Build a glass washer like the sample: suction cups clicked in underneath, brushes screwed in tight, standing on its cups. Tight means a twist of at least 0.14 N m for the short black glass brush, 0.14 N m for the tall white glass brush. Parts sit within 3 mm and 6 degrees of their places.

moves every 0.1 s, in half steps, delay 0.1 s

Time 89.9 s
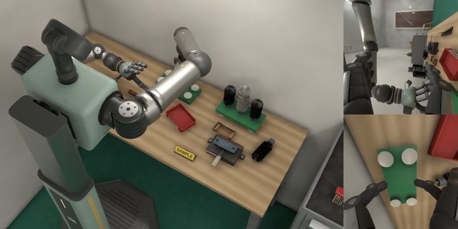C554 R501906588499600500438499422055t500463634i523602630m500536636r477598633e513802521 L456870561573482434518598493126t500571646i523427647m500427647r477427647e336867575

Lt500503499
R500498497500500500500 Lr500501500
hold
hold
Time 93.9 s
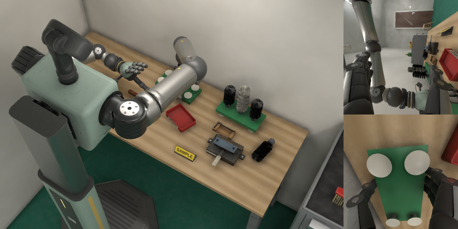C554 R501919588500600500440500420101t500439645i523557646m500557646r477557646e509811524 L457870561573482434518598493126t500576645i523426647m500426647r477426647e336868575

Rt500527503i500486502m500486502r500486502
Rt500544498i500477501m500477501r500477501
Rt500545496i500477500m500476500r500477500
Rt500548493i500473499m500473499r500473499
hold
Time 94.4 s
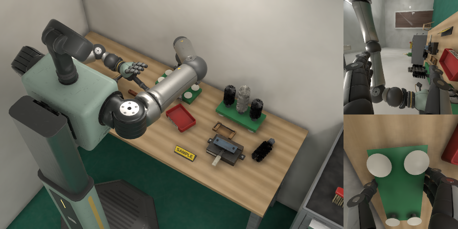C554 R501919589500600500440500420097t500441646i523556647m500556647r477556647e509811524 L457870561573482434518598493126t500576645i523426647m500426647r477426647e336868575

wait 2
R500498497
R499486498
R499470498
R500450500
R500434497
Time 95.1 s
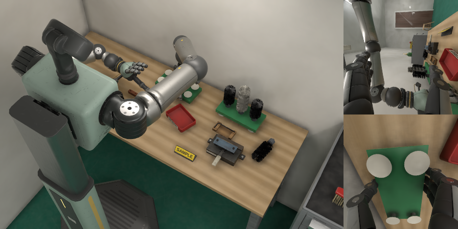C554 R501917588500600500440500420097t500441645i523556647m500556647r477556647e510809524 L457870561573482434518598493126t500576645i523426647m500426647r477426647e336868575

R496428495503498500500
R491432495507496502500 L499498498
R483440488524490506500 L492498509495504504500
R472444482541482512500e586494397 L484498524489510512500
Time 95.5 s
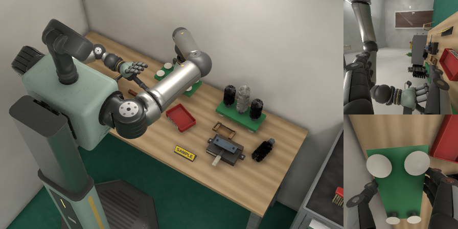C554 R500903588500600502441502419097t500441645i523556647m500556647r477556647e514801521 L457870561573482434518598493126t500576645i523426647m500426647r477426647e336868575

R465448477553478513500e590512376 L475502539483516520500
R461456475556476514500 L468502550478520524500
R454462476557474515500 L463502559476524528500e539438566
R452468477557476515500 L462502558475526529500e545420577
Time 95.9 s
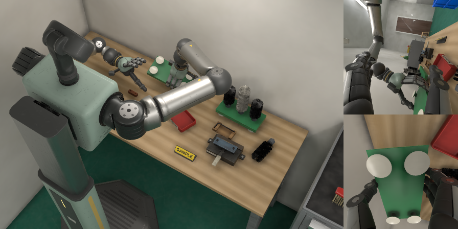C554 R493893585490593536452527416097t500441645i523556647m500556647r477556647e531802496 L452871569567482428504598479126t500576645i523426647m500426647r477426647e338863582

R455474480553478513500 L468500550475524529500e547416573
R462478482544480513500 L475498539478522526500e551422562
R465480482541482512500 L480496529479520522500e556424552
R458480480547480513500 L492496512486514517500e541450531
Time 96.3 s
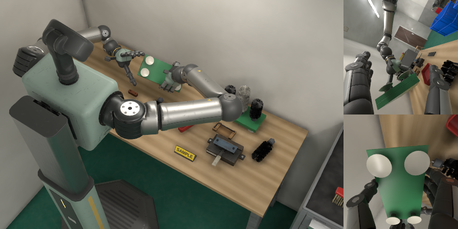C554 R483887582474572564462553424097t500441645i523556647m500556647r477556647e538809473 L445871580557481420478590463126t500576645i523426647m500426647r477426647e347847596

R451474478553478513500 L502494493492508509500e522480511
R446468475556476514500 L503494485497504505500
R444466476554476515500 L500496490498502501500
R456472482543482511500
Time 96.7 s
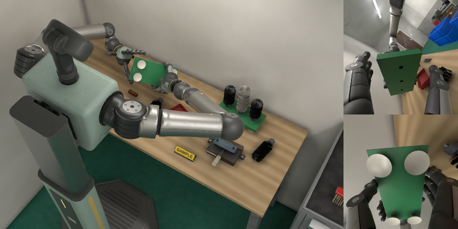C554 R473881578457543580468575442097t500441645i523556647m500556647r477556647e538818459 L444871581553479418468585458126t500576645i523426647m500426647r477426647e352841600

R470478489529490507500
R484486493514496504500
R492492496505498503500
hold
